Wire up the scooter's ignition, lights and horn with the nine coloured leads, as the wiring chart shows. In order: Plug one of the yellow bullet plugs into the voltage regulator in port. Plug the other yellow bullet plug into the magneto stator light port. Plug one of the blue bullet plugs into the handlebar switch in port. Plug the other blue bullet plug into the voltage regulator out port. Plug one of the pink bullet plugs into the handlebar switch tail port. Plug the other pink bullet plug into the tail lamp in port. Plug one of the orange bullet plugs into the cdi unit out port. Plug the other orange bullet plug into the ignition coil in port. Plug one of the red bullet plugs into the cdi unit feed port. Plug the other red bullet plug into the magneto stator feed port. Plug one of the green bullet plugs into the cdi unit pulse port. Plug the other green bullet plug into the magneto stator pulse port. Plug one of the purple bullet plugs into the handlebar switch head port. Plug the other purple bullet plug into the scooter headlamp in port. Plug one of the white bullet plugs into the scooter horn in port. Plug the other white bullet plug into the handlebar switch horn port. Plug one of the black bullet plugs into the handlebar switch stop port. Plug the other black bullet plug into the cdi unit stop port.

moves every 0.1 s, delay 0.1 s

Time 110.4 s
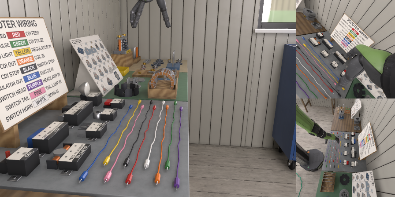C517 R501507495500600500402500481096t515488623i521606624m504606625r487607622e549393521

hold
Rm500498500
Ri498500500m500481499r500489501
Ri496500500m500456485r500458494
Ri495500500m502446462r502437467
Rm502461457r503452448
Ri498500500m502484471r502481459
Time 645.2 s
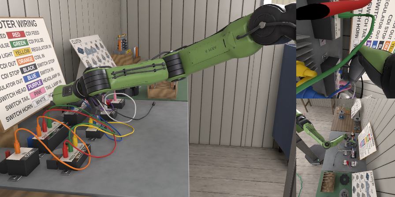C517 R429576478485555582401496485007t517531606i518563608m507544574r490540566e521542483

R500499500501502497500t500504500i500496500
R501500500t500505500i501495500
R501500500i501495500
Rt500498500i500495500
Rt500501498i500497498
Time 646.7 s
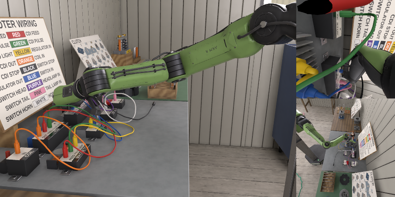C517 R429576479486555582401498485000t516536605i518557608m507544566r490541558e521543483

R501514503500498499500m500501497r500501498
R501512503
R501511503500499499500
hold
R501511503
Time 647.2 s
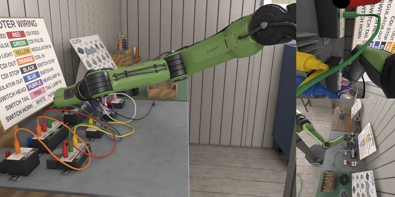C517 R429578478484555582402497482000t516536605i518557608m507545563r490542556e522542484

hold
R501510503
R500504502500502498500
R499498501500503498500
R499497501500503499500
R500497500t502513493i503487492r500501500
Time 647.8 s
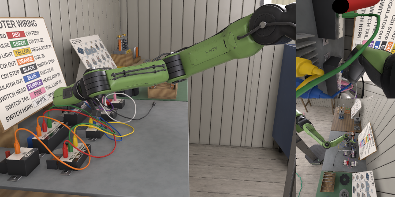C517 R429577478487555582401498485000t517536606i519557608m507545563r490542556e521543483

Rt500505498i501495498r500501500
Rt499499500i500501500r500499500
Rt499498500i500502500r500499500
Rt499497499i499503499
Rt499497499i499504499
Rt500497500i500503500
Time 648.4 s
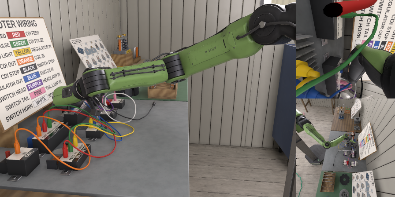C517 R429576478487555583401498486004t517533606i518559608m507545563r490542556e521543482

Rt501499500i500503500m500499504r500499504
Rt501500501m500499506r500499505
Rm500500506r500499505
Rm499500506r500499506
Rm499500505
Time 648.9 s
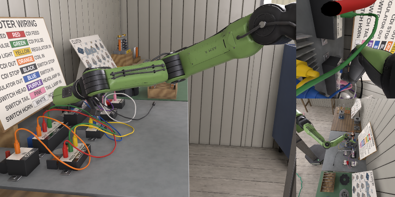C517 R429577478487555582401498486008t517531606i518563607m507544568r490541561e521543482

Rm500499504r500500503
Rm500500502
Rr500500501
hold
hold
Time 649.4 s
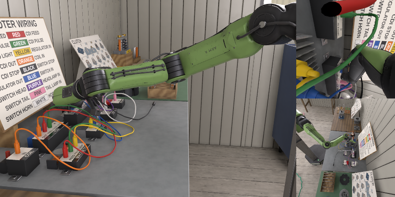C517 R429577478487555582401498486008t517531606i518564607m506544574r490540566e521543482

hold
R500499499
R501496493500499500500
R503491485499498500500
R503481480
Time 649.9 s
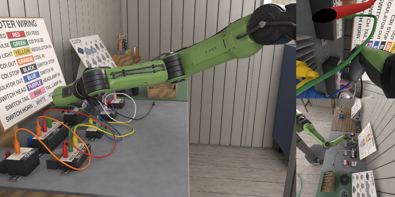C517 R429576477487555582401498486008t517531606i518564607m506544574r490540566e521543482

R504471480500500501500
R509464484501502504500
R516461488501504507500
R524468493502505507500
R529478497503506507500
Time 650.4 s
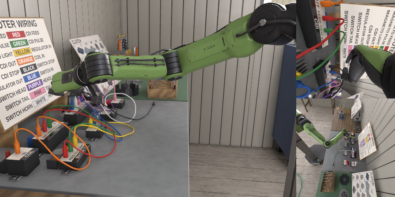C517 R434561468485554582401493487008t517531606i518564607m506544574r490540566e519540482

R528487500504506505500
R524492502504505504500
R514496502
R505499501
hold
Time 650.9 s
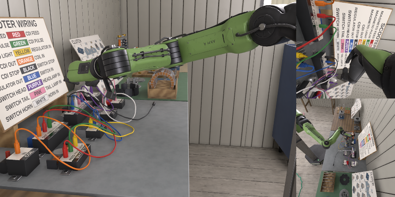C517 R446553468487549586401484494008t517531606i518564607m506544574r490540566e520531488

hold
Rt500499501i499501503
Rt501492509i498509511
Rt501480517i497525517
Rt499467515i497533512
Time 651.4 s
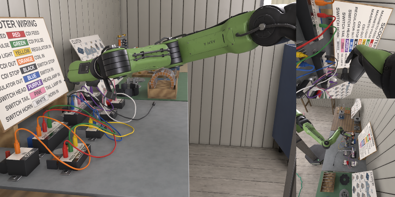C517 R446553468487549586401484494012t517528610i517567613m506544574r490540566e520531488

Rt499469507i500526504
Rt498480500i501513499
Rt498490498i501507499
hold
hold
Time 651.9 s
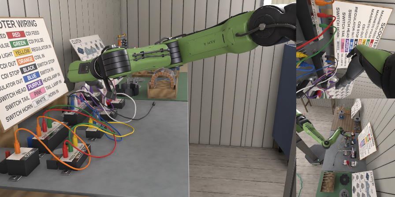C517 R446553468487549586401484494069t516490624i515604624m506544574r490540566e520531488

hold
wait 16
B497500497
B486500488
B470501475
R504498504 B456501465
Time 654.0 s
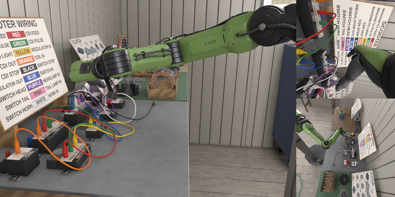C517 R448554472489548587401485496072t515488623i515606624m506544574r490540566e523531491

B448502459
R502499501 B446502455
R500500499500500500500 B450502458
B459501466
B473500478
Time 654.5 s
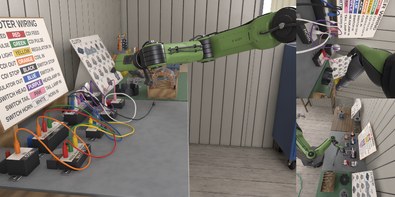C517 R481553516503549587402484512072t515488623i515606624m506544574r490540566e556531521

B489500491
R496501496
hold
R500500500
hold
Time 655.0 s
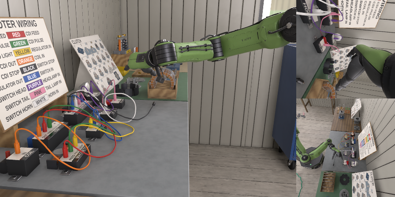C517 R489554524506549587402484515072t515488623i515606624m506544574r490540566e566531528

hold
hold
hold
hold
hold
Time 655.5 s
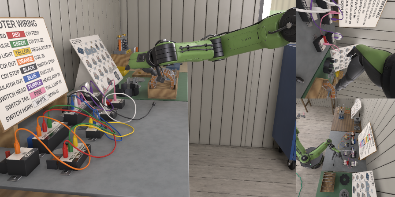C517 R490553525506549587402484516072t515488623i515606624m506544574r490540566e566531528

hold
hold
hold
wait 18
R509509501500502500500t500513502i500487502
R517520501500503500500t500517502i500482502
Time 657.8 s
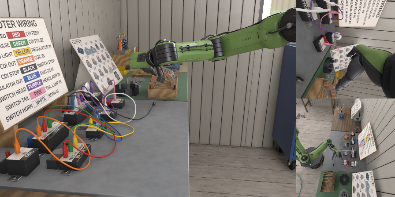C517 R490553525506549587403484516072t515488623i515606624m506544574r490540566e566531528

R521529502500502499500t500515501i500485501
R522534502500500498500t500510500i500489500
R518536501499498497500t500510500i500489500
R513535500498496496500t500512500i500489500
R509530500497496497500t500510500i500489500
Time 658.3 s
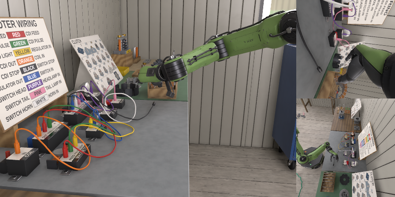C517 R500568526508548587402487517039t515509625i515582626m506544574r490540566e571531531

R507524500497496497500t500509500i500488500
R503514499t500509500i500489500
R501505499t500510500i499494500
Rt500504499i500494499
Rt501514496i502484495m500500498r500500498
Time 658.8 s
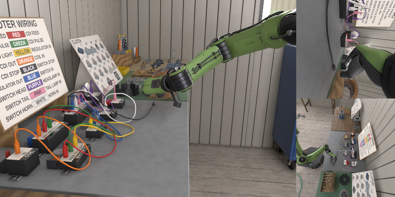C517 R503579526506551586401491512015t515525625i515566626m506544574r490540566e574533533

Rt500504499i500496499m500500501r499500500
Rt501512497i501491497m500500499r500500498
R500504501t500496502i499508503m500500501r500500501
R501512505498499500500i499508502
R501518507497499500500t499494502i499508502
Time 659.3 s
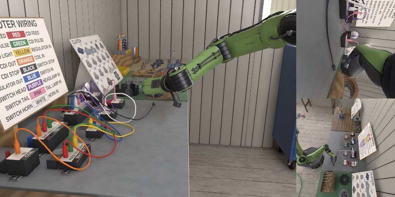C517 R503579526506551586401491512000t516536623i516556623m506544573r490540565e574533533

R501520507497499499500
R500518505497499499500
R500514502497499499500
R500508500498499499500
hold
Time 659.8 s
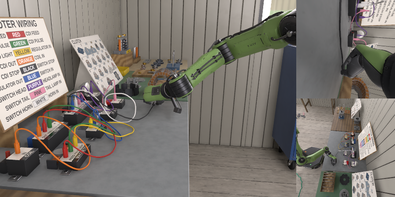C517 R503589529505556583401493511008t514530624i516563625m506544574r490540566e576535533

Rt503500500
Rt503505500i500496500
Ri500495500
Rt503506500i501494500
Rt502506500i501493500
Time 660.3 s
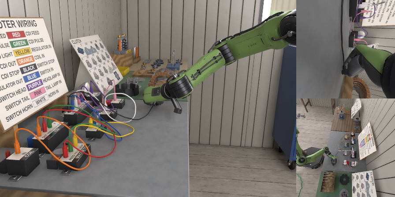C517 R503589529505556583401494510004t513533624i515561626m506544574r490540566e577535533

Rt502506500i501493500
Rt502502500i501495499
Rt503507498i502491497m500500499r500500499
Rt503512495i503486494m500500497r500500497
Rt503515494i503482493
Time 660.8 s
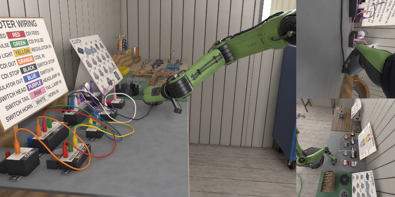C517 R503589529505556583401494510001t513536625i516559627m506544573r490540565e576535533

R501498500501500500500m500500497r500500497
R501494500502501501500m500500497r500500497
R500488500503501501500t502512496i502485495m500500497
R500482499504502501500t502508498i502490497m500500497r500500497
R500476499506503501500i502492497m500500497
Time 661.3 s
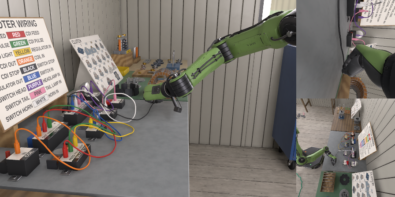C517 R504586529505553585401492511000t514536624i516557626m506544569r490540561e576533533

R499475499506503501500i501492497m500500497r500501498
R500483499504502501500
R500493500i501492498r500502499
hold
hold
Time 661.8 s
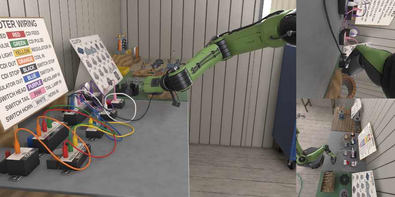C517 R503577529507548588401490514001t514535624i516558626m506544565r490542558e573531533

hold
R497489492498501503500
R493478483496503507500
R488471476492503510500
R485468473490502511500
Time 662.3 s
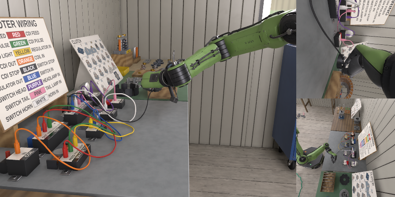C517 R501571524506552585403484517001t514535624i516558626m506544565r490543558e572531532

R482469472488500512500
R480473473487499512500t500509498i501490497
R478477474486498512500t501511497i502488496m500501499r500500499
R477480475485498511500t501510497i502490496
R477483476485498511500t501508497i501492497
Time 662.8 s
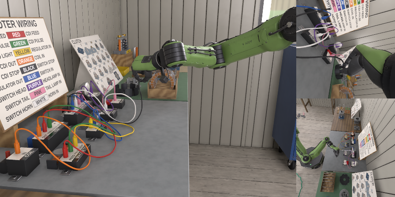C517 R490558509493572570408469522001t514535625i516557626m506545565r490543557e566538526

R477485476485498510500r500500501
R476487476485498510500m500499501
R475489476484498510500t502510498
R474490476484499509500t502509498
R474491475484499508500t502510498
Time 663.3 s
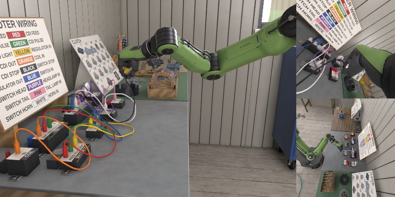C517 R476551495477586546413460531001t513535624i516557626m506544565r490543558e559547514

R474493474483499508500t502511497i502490497m500500499r500500499
R473495475483500508500t502512496i502488496m500501498
R472496475483501507500t502513496i502487496
R471498475483501506500t502515495i502485495r500500499
R471500474482501505500t502516494i502484494m500500499
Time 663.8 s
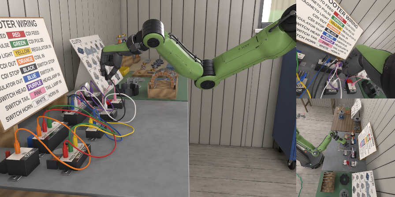C517 R461548480466592517419462543001t514535624i516557626m506545564r490543557e551552499

R470502473482502504500i503484494
R469504474482503503500t503516495
R469506474482503502500t503515495
R469509474482504501500
R469511474482504500500
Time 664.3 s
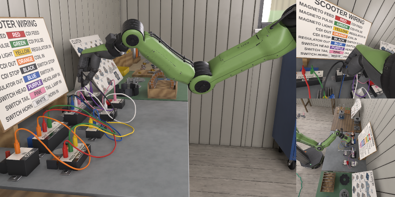C517 R445550465462592488423475558000t513536624i517557626m506545563r490543556e543551482

R469514475483505499500
R471517476484505499500
R475519479486504498500
R480520484489504498500
R488522491493503499500
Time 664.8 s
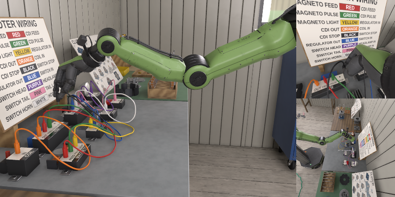C517 R430558451463586465427496569000t513536624i517557626m506545563r490543556e536543466

R496525497
R500524500t503514496i501487495
R500518500500500500500t503509497i501491497
R500509500t503508498i501493498m500500501
Rr500500501
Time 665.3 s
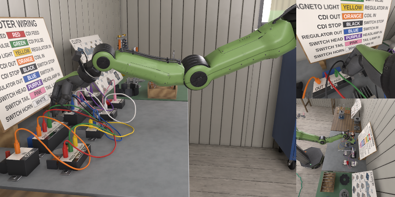C517 R427570449463585462428500570001t514535624i516557626m506545563r490543556e536543463

Rt502509498m500499502
R500500501
R500501500
R501503500499501502500
R501505500497502503500
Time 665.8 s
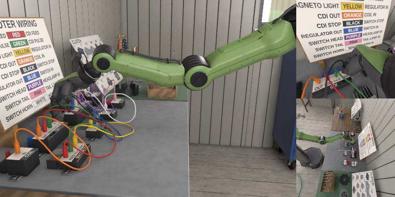C517 R427570449463584462428500570001t514535625i516558626m506544565r490543557e536543463

R501506500
R500504500
R500503500
hold
R500501500500500500500
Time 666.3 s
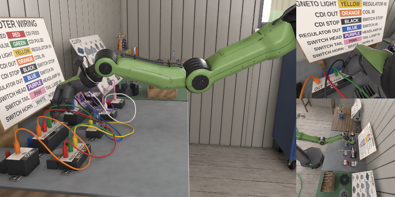C517 R427572449460583460430500571001t515535625i516558626m506544565r490543557e537546464

hold
hold
Rt500508497i501491497r500500501
R501501500t500511496i501489496
R501503500i501488496m500501499r500500499
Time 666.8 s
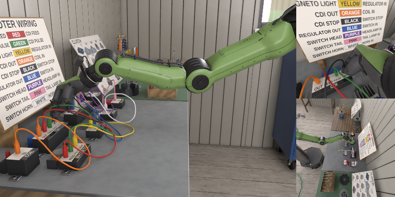C517 R427572449460583460430500571001t514535625i516558626m506544565r490543558e537546464

R501505500m500501498
R501507499t501513496i502488496
R501507499t502515496i503485495
R500504500t502517495i503483494
R499502500t502519493i503481492r500501499
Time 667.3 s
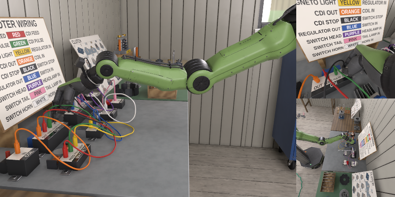C517 R428573449459582460430500571000t514536625i517557626m506545563r490543556e537547464

Rt502521492i503479491
Rt503523491i504477490
Ri504478490
Rt503522491
Rt501511496i502488496
Rt500500501i500500501
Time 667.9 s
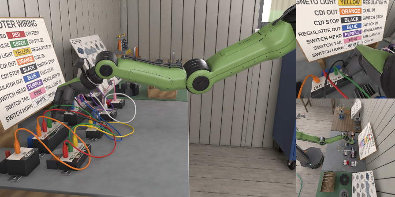C517 R428573449460582460430500571000t514536625i516557626m506545563r490544555e537546464

Rt500499500i500502500
Rt500498500i500502500
Rt500497499i499503499
Rt500495499i499505499m500500502r500499502
Rt501497499m500501504r500499505
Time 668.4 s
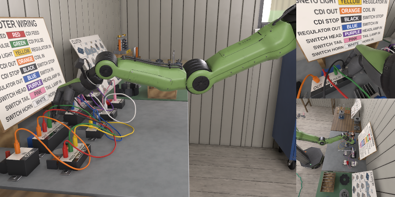C517 R428574449460583460430500571004t514533625i516560626m506545563r490544555e537546464

Rt501499500i500502500m500500505r500499505
Rm500498507r500499505
Rr500499505
Rm500499504r500499504
Rr500499503
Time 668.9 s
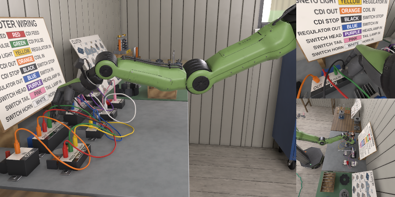C517 R428574449460583460430500571008t514530624i515563626m507543571r490541563e537546464

Rm500500502
R500499500
R499498499
Rt500505500i500494500
R500499499
Rt501505500i501493500
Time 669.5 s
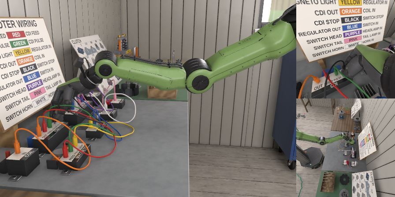C517 R427573449460583460430500571006t515531624i515562626m507543574r490540566e537546464

Rt501501500
Rt502512496i503486495m500500499r500500499
Rt503525489i505474487m500500497r500500497
Rt504534483i506467481
Ri506468482m500500497r500500497
